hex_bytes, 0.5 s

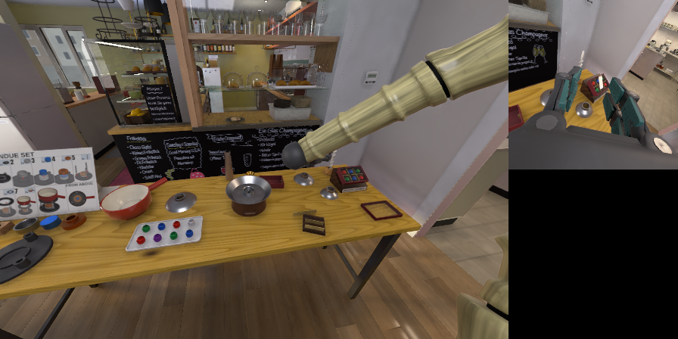R 283 313 635, 66 28 70, 73 -3 -68, 50. Base. Camera 1444, 0 53 85, 100 0 0

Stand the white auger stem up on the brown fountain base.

98A715D66974510701900800800800
